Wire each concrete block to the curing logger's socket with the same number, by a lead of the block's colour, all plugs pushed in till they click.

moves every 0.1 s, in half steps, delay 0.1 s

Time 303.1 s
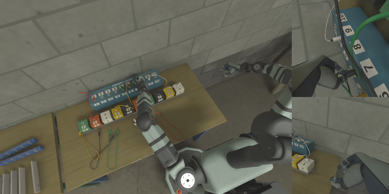C563 R613711397444582487477500597015t513520604i512559606m506536562r492534555e644634324 L466744406431562538454503411000t510469604i517457603m505462553r492464547e490676305

L500508496
L500506496t504489496i499507497m500501502r500501502
L500508496t503502500i498494501m500502506r500502505
Lt503511501i498485503m500501506
Lt503512501i497483502r500501505
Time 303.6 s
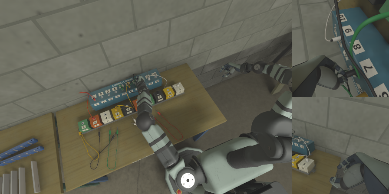C563 R612711397444582487477500597015t513520604i512559606m506536562r492534555e644634324 L466744406431562537454503411001t510472604i515453604m505464557r492466551e490676305

L502504496t503512501i497484502m500500502r500501505
L506492490t502507500i499494500m500500502
L513482479t501501500i500499500r500500502
L517476470t499499500i500502500m500500502
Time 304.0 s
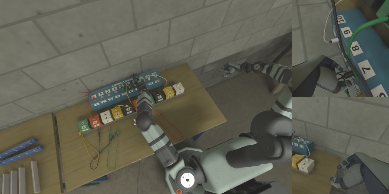C563 R612711397444582487477500597015t513520604i512559606m506536562r492534555e644633324 L468743405431562537454502411018t513482605i513439605m505464560r492467556e489674304

L517476464501498498500t499498500i500502500m500500502
L518478462507492494500
L517480459513484488500
L516484457518478483500e476490473
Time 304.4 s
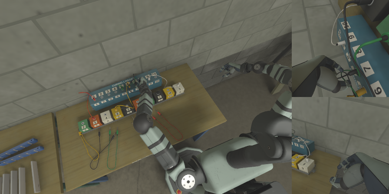C563 R612711397444582487477500597015t513520604i512559606m506536562r492534555e644633324 L472739397431563536460508409016t513481605i513441605m505464562r492466556e487667299

L514484456521476480500
L512486455521474480500
L512488455521474480500
L513492453521474480500
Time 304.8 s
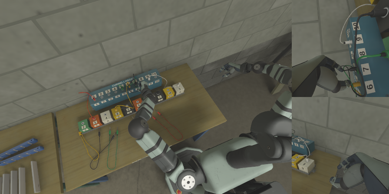C563 R612711397444582487477500597015t513520604i512559606m506536562r492534555e644634324 L475736387435568534482529406016t512480605i513441605m505464562r492466556e482666293

L508492454521472480500
L506494453521472480500
L507498451521474480500
L507498451521474480500e480532496
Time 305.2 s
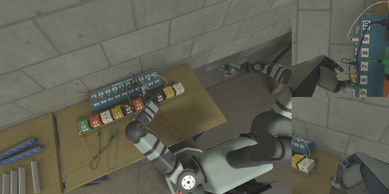C563 R612711397444582487477500597015t513520604i512559606m506536562r492534555e644634324 L476735378438571532502543410016t512480605i513441605m505464562r492466556e478668290

L504498452521472480500
L503502451521472480500
L504504452521474480500e512528529
L507506455518476482500e557478551
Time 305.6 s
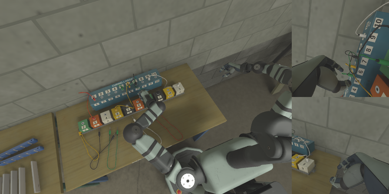C563 R612711397444582487477500597015t513520604i512559606m506536562r492534555e644634324 L478736369442575532525554420016t512480605i513441605m505464562r492466556e477675292

L508504458518476483500e604424564
L502500458517474485500e628412561
L496500451519472484500e628434550
L495504448520470482500e615460541
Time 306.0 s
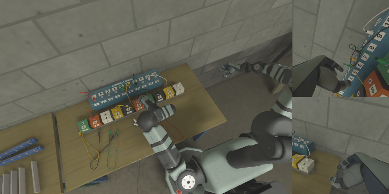C563 R613711397444582487477500597015t513520604i512559606m506536562r492534555e644633324 L479737360446578533544559433015t512480605i513441605m505464562r492466556e499661304

L493506448523470481500e595482532
L494508450523470481500e576494525
L494510450523472481500e568500519
L496514451521472480500e562502517
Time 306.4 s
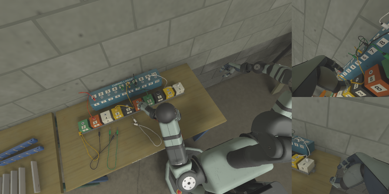C563 R612711397444582487477500597015t513520604i512559606m506536562r492534555e644634324 L478739349451579536566561457015t512480605i513441605m505464562r492466556e517658309

L498516452521472480500e557504515
L497518454521472480500e554508511
L495520455521474480500e553510509
L494522457521474480500e534510507
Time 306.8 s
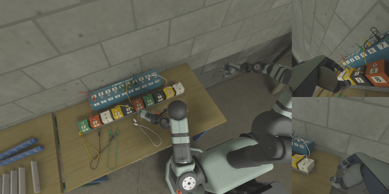C563 R613711397444582487477500597015t513520604i512559606m506536562r492534555e644634324 L478742341454580538580556477015t512480605i513441605m505464562r492466556e529659312

L494524457523472481500e509514510
L493528458521472480500
L492528462521474480500
L490532466521474480500
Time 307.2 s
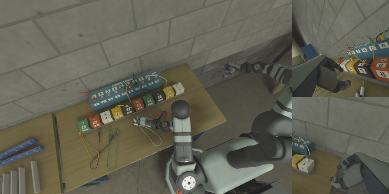C563 R612711397444582487477500597015t513520604i512559606m506536562r492534555e644633324 L477748333458580542589546502015t512480605i513441605m505464562r492466556e529663314

L489536468523474481500
L489540474523474481500
L489542480521474480500
L488542487521474480500
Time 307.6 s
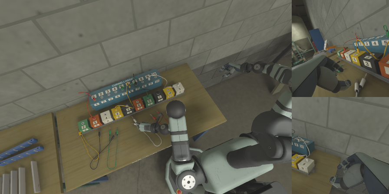C563 R613711397444582487477500597015t513520604i512559606m506536562r492534555e644633324 L475756328460579547592531525015t512480605i513441605m505464562r492466556e524668315

L488544493522474479500
L487544499522474479500
L488542504521474480500
L491530505517480485500
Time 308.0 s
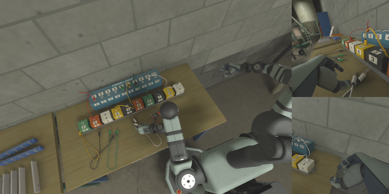C563 R612711397444582487477500597015t513520604i512559606m506536562r492534555e644633324 L472765328462576552588512546015t512480605i513441605m505464562r492466556e516672316

L497514503
hold
L502498496500500500500
hold
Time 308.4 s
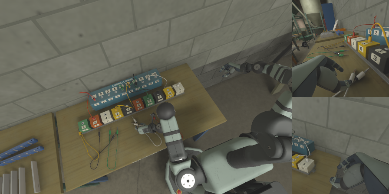C563 R613711397444582487477500597015t513520604i512559606m506536562r492534555e644633324 L472767328462576553586507551015t512480605i513441605m505464562r492466556e514672316

hold
L497508503507494494500
L494514504511488489500
L495512502507490492500
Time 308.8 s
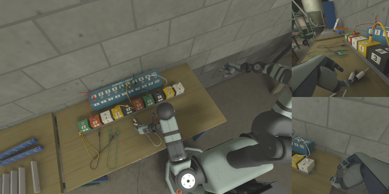C563 R613711397444582487477500597015t513520604i512559606m506536562r492534555e644633324 L472769329463575555584502555015t512480605i513441605m505464562r492466556e512672315

hold
hold
hold
hold
L487504516500494500500t500498500i500502500
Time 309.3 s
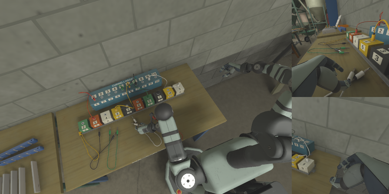C563 R613711397444582487477500597015t513520604i512559606m506536562r492534555e644633324 L471769329462575555583501556015t512480605i513441605m505464562r492466556e512673315

L473510534500490500500t500495500i500505500
L467518543501488498500t500496499i500505499
L469524539501488498500t500499500i500501500
L475530529500488500500t500500499i500501500
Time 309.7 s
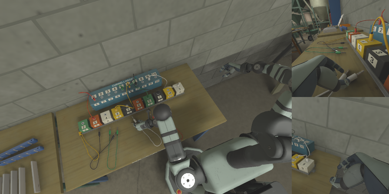C563 R612711397444582487477500597015t513520604i512559606m506536562r492534555e644633324 L465773338458575551578500563009t513477604i513445605m505464562r492466556e510677316

L483530521502490501500t501495499i501506499r500500499
L488526513502494501500t500500501i500501500r499500500
L493522506t500499500i500502499r500501500
Lt500495499i500506499m500500499r500500501
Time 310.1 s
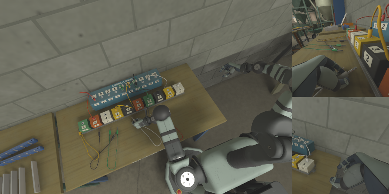C563 R613711397444582487477500597015t513520604i512559606m506536562r492534555e644633324 L462778341455574549575501566007t513476604i513447605m505464562r491466554e509683317

Lt499500500i499498500m500499500r501500502
Li499496501
L502514501t499502501m500500501r500500503
Lt499503501i499496501
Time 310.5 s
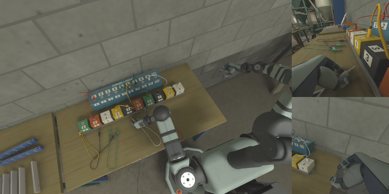C563 R613711397444582487477500597015t513520604i512559606m506536562r492534555e644634325 L462778341455575549575501566006t513474604i513447605m505463562r492466553e509683317

Li499496501r500500504
Li499496501
Lt498503501r500500504
Lt498503501r500500504
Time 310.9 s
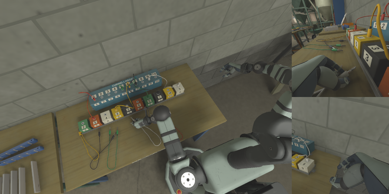C563 R613711397444582487477500597015t513520604i512559606m506536562r492534555e644634325 L462778341455575549575501566007t513475605i513446605m505464562r492466554e509683317

L502512501501492498500i499496501r500500504
L502510501501484498500t498504500r500500504
L502508501503478499500r500500504
L504506502503478499500t499499500i500502500r500500502
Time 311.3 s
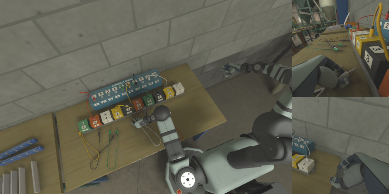C563 R613711397444582487477500597015t513520604i512559606m506536562r492534555e644634325 L462777341451575544568501573010t512477605i512444606m505464562r492466556e510684317

L504508502502486501500t500494500i501507500r500500499
L504510502502494501500i501509499
L503508499t500493499i501508499
Lt499494500i501509499
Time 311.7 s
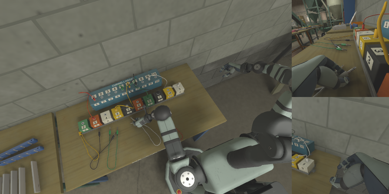C563 R613711397444582487477500597015t513520604i512559606m506536562r492534555e644633324 L463778341448575541563501577004t513473605i513450606m505464562r492466555e511685318

Lt500494498i501507498
Lt500489496i502512495m500500498r500500498
Lt500483493i503517492m500500497
Lr500500497
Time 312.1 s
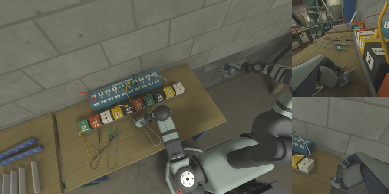C563 R613711397444582487477500597015t513520604i512559606m506536562r492534555e644633324 L463778341448574542563501578002t514473605i514453606m505464561r492466554e511686318

Lt500482494i502516494m500500497
Lm500500497r500500498
L500504496t501485495i503514495m500500498
Lt500494498i501506498m500500501
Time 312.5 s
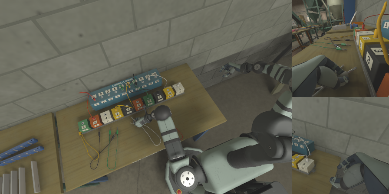C563 R613711397444582487477500597015t513520604i512559606m506536562r492534555e644633324 L463778341448574542563501578001t514472605i514453606m505464557r492466551e511686318

L500502496t500500499i500500499r500500501
L499502497t499501500i499499499
hold
L504502495496490494500t499500500i500498500
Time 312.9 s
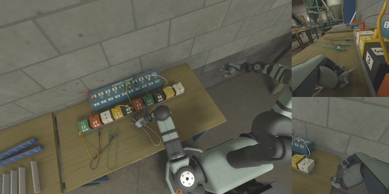C563 R613711397444582487477500597015t513520604i512559606m506536562r492534555e644633324 L463778341448575541563501578004t513474605i514452605m505464559r492466552e511685318

L507498494491478490500t500502500i499497500
L509494493490472487500t500505500i499492500m500500501r500500501
L509492493491472485500t499501500i500495500m500500503r500500503
L507494494494480489500t499494500i501504500
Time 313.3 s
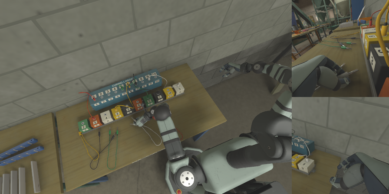C563 R612711397444582487477500597015t513520604i512559606m506536562r492534555e644633324 L464777340448581527548502588010t514477605i513446605m505464560r492466553e511686318

Lt499493500i500504500
L501500498498500499500t499493500i500505500
L499498497t500497499i500503499
Lt501492497i502509497m500500499r500500499
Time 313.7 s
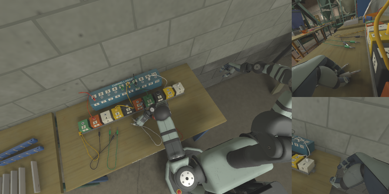C563 R612711397444582487477500597015t513520604i512559606m506536562r492534555e644633324 L465777340449583524545502589004t513473605i513449606m505464562r492466555e511686318

Lt501487495i502514495m500500497r500500497
Lt502484494i503515494
Li502515494m500500497
Lm500500497r500500498
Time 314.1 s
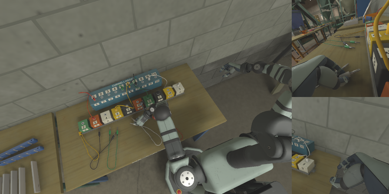C563 R612711397444582487477500597015t513520604i512559606m506536562r492534555e644633324 L465777340449583524545502589002t513471604i514450605m505463559r492466553e511686318

Lr500500498
Lm500500497r500500498
hold
Lm500500497r500500498
L502496496
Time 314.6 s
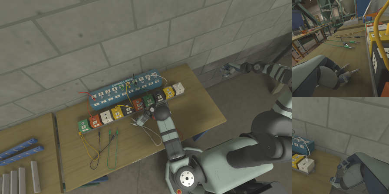C563 R612711397444582487477500597015t513520604i512559606m506536562r492534555e644633324 L465777340449583524545502589002t513471604i513451605m506463555r492466550e511686318

L502492496
L500486494t501486495m500499498r500499498
L501480492
L500474489e510472497
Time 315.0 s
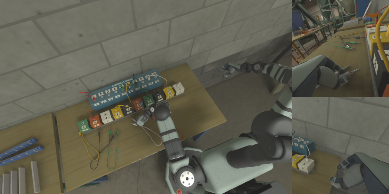C563 R612711397444582487477500597015t513520604i512559606m506536562r492534555e644633324 L465774339449583524546502589002t513471604i513451605m506462553r492465548e511684317

L501470487
L499464487494506500500r500499499
L497460486485514500500
L495458487478522502500
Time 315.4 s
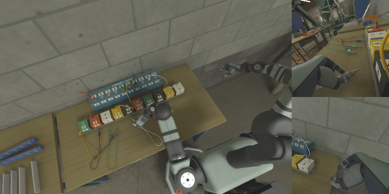C563 R612711397444582487477500597015t513520604i512559606m506536562r492534555e644633324 L465766337451584521551509585002t513471604i513451605m506462553r492464547e512676316

L492458488474526500500
L489458489472528499500
L487458490471528501500
L485458489471528501500
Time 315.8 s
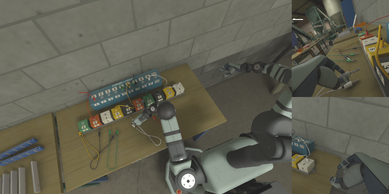C563 R612711397444582487477500597015t513520604i512559606m506536562r492534555e644633324 L463758335454587514565523572002t513471604i513451605m506462553r492464547e516670315

L482460491473528502500
L480462492474528500500
L476464495474526500500
L474464496471528501500e497482490
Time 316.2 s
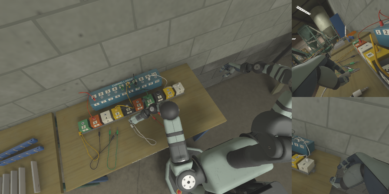C563 R612711397444582487477500597015t513520604i512559606m506536562r492534555e644633324 L459750334455589506578536552002t513471604i513451605m506462553r492464547e518664313

L472466495471528501500e496482490
L469468496474528500500e499482491
L467470497474528500500
L466474499473528502500
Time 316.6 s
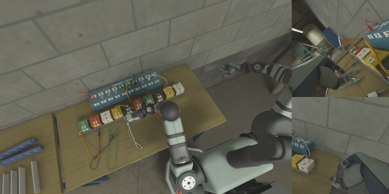C563 R612711397444582487477500597015t513520604i512559606m506536562r492534555e644633324 L452743333455589495586545523002t513471604i513451605m506462553r492464547e517659310

L465476501473526502500
L462478502472528499500
L461480501472528499500
L460482503474528500500
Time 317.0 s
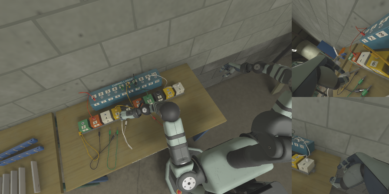C563 R612711397444582487477500597015t513520604i512559606m506536562r492534555e644633324 L445739334453587488588547499002t513471604i513451605m506462553r492464547e516656308

L459484505473528502500
L461488506473528502500
L461490506474528500500
L460492507474528500500
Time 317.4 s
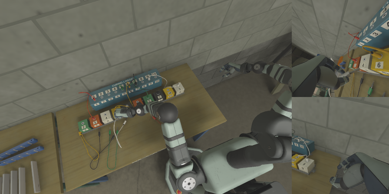C563 R612711397444582487477500597015t513520604i512559606m506536562r492534555e644633324 L436736335449584480585545472002t513471604i513451605m506462553r492464547e514655307

L459496509473528502500
L459500511471528501500
L459502511472528499500
L461504512472528499500
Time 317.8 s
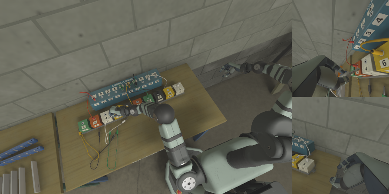C563 R612711397444582487477500597015t513520604i512559606m506536562r492534555e644633324 L426736338444578474575535444002t513471604i513451605m506462553r492464547e510656306

L461506512473528502500
L463510515473528502500
L463514515473528502500
L467520517472528499500
